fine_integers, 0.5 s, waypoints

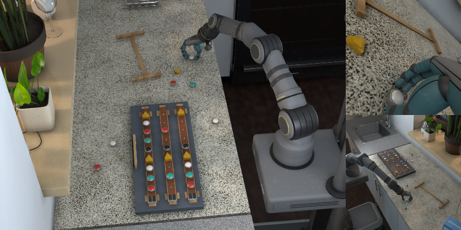R 350 -537 14, 0 0 -100, 87 -49 0, 31, tips 13 18 104, 20 62 105, 5 62 105. Base. Camera 512 1194 1481, -3 -69 -72, -100 7 -3
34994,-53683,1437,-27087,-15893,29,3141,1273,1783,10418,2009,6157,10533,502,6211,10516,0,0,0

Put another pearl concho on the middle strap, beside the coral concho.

34936,-53737,1142,-27088,-15890,31,379,1394,3433,10127,1906,5010,10428,504,5071,10317,1,-2,-1
